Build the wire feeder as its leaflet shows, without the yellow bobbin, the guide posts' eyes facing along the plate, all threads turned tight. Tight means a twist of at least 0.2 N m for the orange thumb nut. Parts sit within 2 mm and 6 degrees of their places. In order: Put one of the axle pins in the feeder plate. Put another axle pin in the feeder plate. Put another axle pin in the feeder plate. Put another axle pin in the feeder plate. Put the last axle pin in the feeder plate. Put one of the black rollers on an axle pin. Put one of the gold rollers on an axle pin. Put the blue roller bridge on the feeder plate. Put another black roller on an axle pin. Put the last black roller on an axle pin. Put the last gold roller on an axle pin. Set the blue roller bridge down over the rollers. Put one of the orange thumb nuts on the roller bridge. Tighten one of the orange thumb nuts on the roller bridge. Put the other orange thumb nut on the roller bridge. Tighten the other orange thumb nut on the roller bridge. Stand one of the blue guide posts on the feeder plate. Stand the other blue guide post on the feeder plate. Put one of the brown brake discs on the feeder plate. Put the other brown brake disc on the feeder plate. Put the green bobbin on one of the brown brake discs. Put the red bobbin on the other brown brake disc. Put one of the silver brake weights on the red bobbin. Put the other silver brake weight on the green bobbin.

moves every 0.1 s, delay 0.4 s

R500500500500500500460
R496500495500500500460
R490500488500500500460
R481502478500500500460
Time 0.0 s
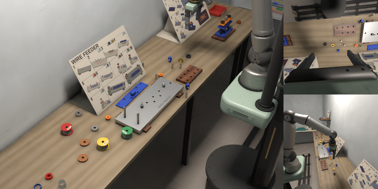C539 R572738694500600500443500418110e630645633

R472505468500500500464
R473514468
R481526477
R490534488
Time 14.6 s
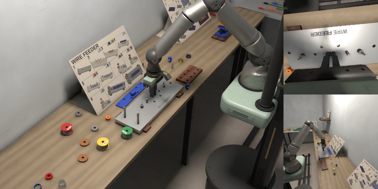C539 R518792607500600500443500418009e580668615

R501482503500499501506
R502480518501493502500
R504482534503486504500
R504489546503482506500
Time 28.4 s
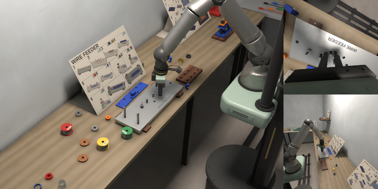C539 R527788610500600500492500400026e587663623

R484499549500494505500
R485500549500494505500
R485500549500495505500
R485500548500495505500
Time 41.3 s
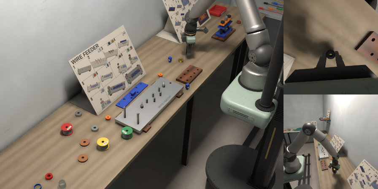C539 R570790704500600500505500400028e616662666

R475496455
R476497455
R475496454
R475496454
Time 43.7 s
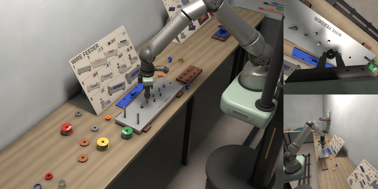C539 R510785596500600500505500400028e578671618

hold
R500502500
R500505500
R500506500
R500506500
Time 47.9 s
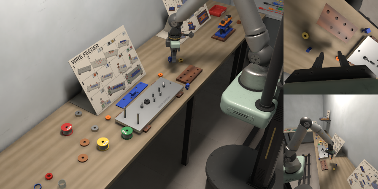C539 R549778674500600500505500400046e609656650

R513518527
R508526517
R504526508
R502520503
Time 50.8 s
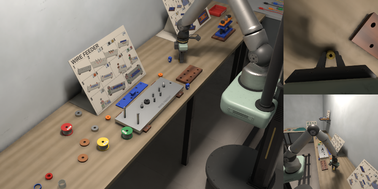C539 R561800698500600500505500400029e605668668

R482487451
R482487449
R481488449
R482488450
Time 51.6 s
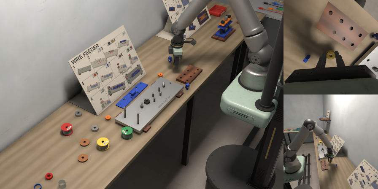C539 R549790666500600500505500400029e601659647

R481488450
R481488450
R482488449
R482490450
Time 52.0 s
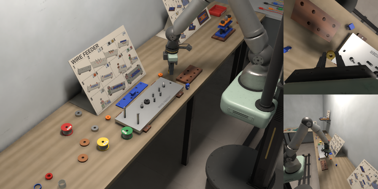C539 R541785644500600500505500400029e599657636

R484499457
R487509466
R493516480
R497518492
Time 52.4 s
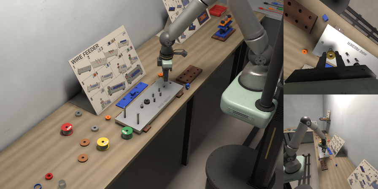C539 R532779622500600500505500400029e596657627

R499512499
R500504500
hold
hold
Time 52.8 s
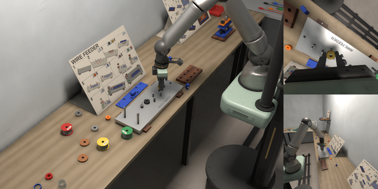C539 R527784609500600500505500400029e589661623

hold
R501502500
R501504500
R500506500
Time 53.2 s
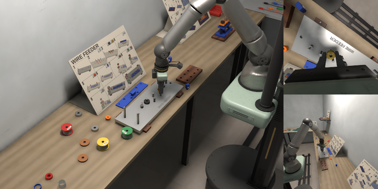C539 R527786609500600500505500400029e589662623

R500506500
R500505500
R500505500
R500505500
R500505500
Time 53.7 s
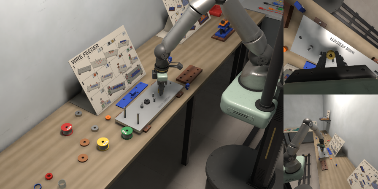C539 R528788609500600500505500400029e587663623

R500505500
R500506500
R500506500
R500505500
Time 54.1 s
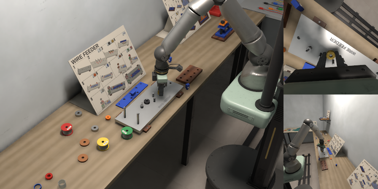C539 R528790609500600500505500400029e586664623

hold
hold
hold
R500500500500500500511
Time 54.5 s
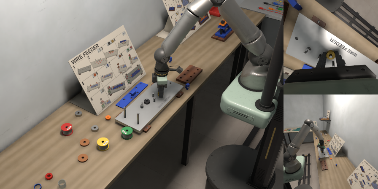C539 R528793609500600500505500400029e584665622

hold
hold
hold
R500496500
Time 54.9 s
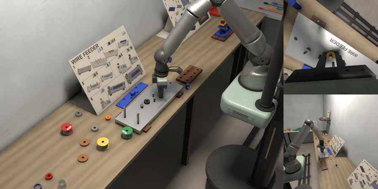C539 R528793609500600500505500400040e584665622

R500487500
R501481497502502502500
R503479493507505506500
R505483490511508511500e523483470
R505490489514511516500e522487464
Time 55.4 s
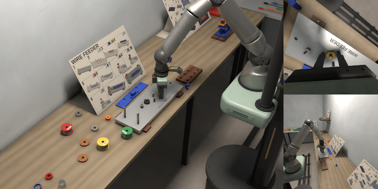C539 R528792609500600500505500400040e586664622

R504496490514513518500e519492459
R504498488513512519500e518497452
R505498488512511519500
R506497488512511519500
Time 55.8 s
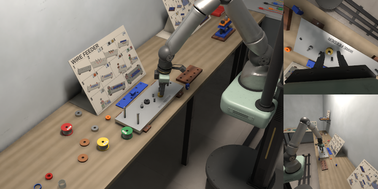C539 R529784606488599513495512401040e595657611

R506497488512511520500
R506496486512510522500
R507496485512510525500
R507495485512510528500
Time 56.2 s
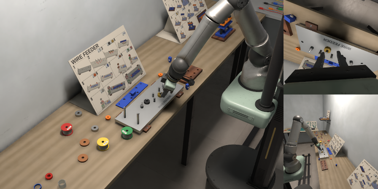C539 R531783601466588535472526408040e602658589

R506496487511509530500
R505500489510508528500
R505514490506504517500
R504526492
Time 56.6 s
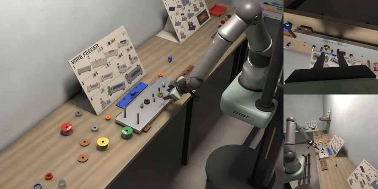C539 R534781595447564555449528419040e610666565

R502526496
R501520499
R501511500
hold
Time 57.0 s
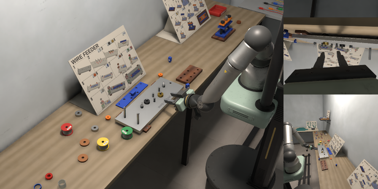C539 R536784590436538566435518426040e613682547

R500500500
hold
R501500502
R505500508502501498500
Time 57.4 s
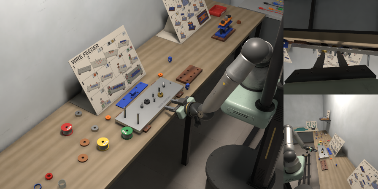C539 R537791589436538566435518426040e611687544

R511500517504501496500
R519500529507501493500
R524500536508502491500
R520502530506502493500
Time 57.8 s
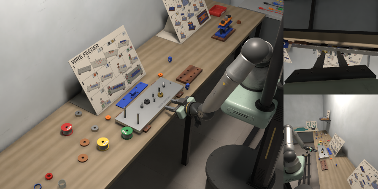C539 R538791591437538567435520427040e611686545

R513503519504501496500
R506502509
hold
R500500500
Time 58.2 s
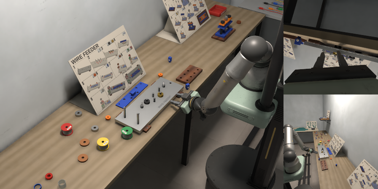C539 R546792604442538572436534431040e610685546

hold
R500498500
R500490500
R498479500500500499490
R490468503
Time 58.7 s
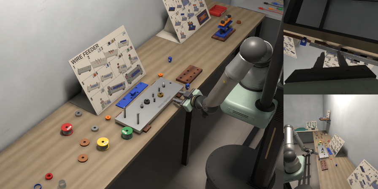C539 R548792606443538573437536432040e610686546

R482465505500499496500
R481478505499494485500
R481494504499489474500
R476501506498486470500
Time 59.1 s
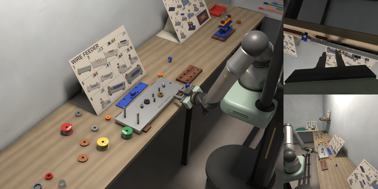C539 R546784606443538573437536431030e612677552

R471503507498485470500
R469504507497483472500
R469504506496482474500
R469503507495481476500
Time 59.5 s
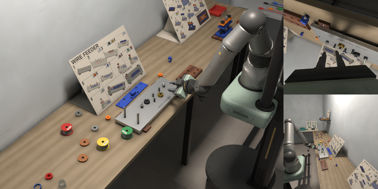C539 R537778609450558564462552423030e608664569

R469503507494480477500
R469502507494479477500
R469502507493477478500
R468503507491476479500
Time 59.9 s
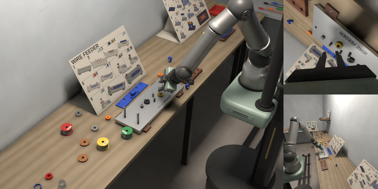C539 R523780612462579548505554416030e598660588

R468502507489475480500
R472502506487473482500
R477503504486473483500
R480506504488477486500
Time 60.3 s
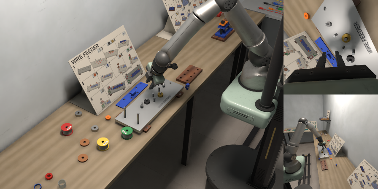C539 R509781615478593529548536420030e586664610

R480511504491483491500
R484515503495490496500
R490519503
R495515501
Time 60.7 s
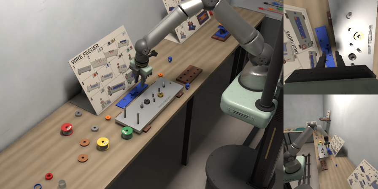C539 R498782617496600505580506440030e575675631

R498507501500500500500
hold
hold
R500501499
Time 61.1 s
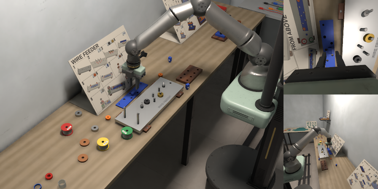C539 R493789619500600500585500447030e569683634

R500506499500501500500
R499511499500502500500
R499515499
R499517499
R500513500
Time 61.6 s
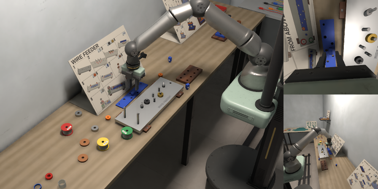C539 R493789619500600500585500447030e569684634

R500506500
hold
R500501500
R500500500500500500470
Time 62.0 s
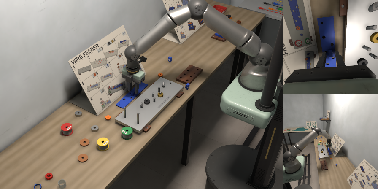C539 R493796618500600500584500446030e566688634

R500500500
hold
hold
hold
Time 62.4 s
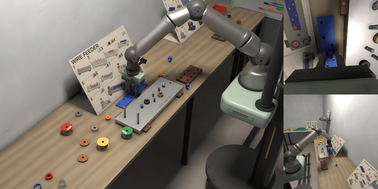C539 R493797618500600500584500446030e566688634

hold
R500491500
R502480499500501500500
R507468496500506500500
R514462493500513500500
R521464491500521500500
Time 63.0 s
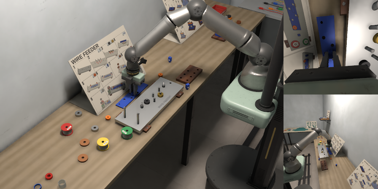C539 R493797618500600500584500446013e567687634

R525473492500529499500
R518485495500532499500
R509494499500533500500
R504498501500533500500
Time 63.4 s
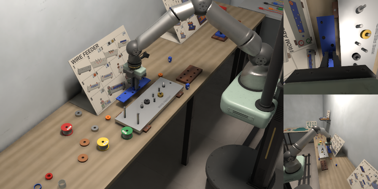C539 R497783616499600500575500434013e575676631

R503498501500533500500
R503498502500533500500
R503499503500533500500
R503499503500533500500
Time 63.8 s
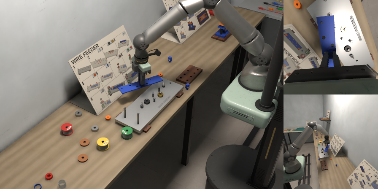C539 R504777614500600500535500406013e580670626

R502499503500533500500
R502499503500533500500
R502500503500533500500
R502500504500533500500
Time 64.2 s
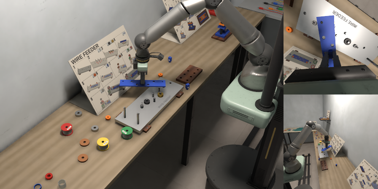C539 R505776615500600500485500401013e581668622

R501500504500533500500
R501500504500533500500
R501500504500533500500
R500499504500533500500
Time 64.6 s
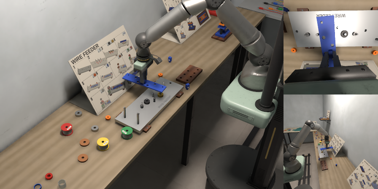C539 R506776617500600500439500421013e582667618

R500499504500533500500
R500500504500533500500
R498500506500533500500
R490501513500532500500
